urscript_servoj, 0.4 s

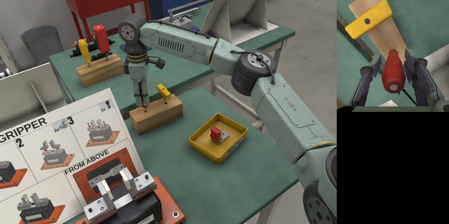R joints 32 101 -82 59 98 -102 -18, 867 -10 138, -2 4 -100, -73 68 4, 48. Torso joints 616. Base. Camera 249 362 697, 59 -45 -67, -66 -74 -8
servoj([0.5520, 1.7557, -1.4335, 1.0221, 1.7057, -1.7790, -0.3173])
rq_move(154)
set_torso([0.616])
set_base([0.000, 0.000, 0.0000])

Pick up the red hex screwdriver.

servoj([0.5525, 1.7541, -1.4300, 1.0187, 1.7091, -1.7795, -0.3197])
rq_move(216)
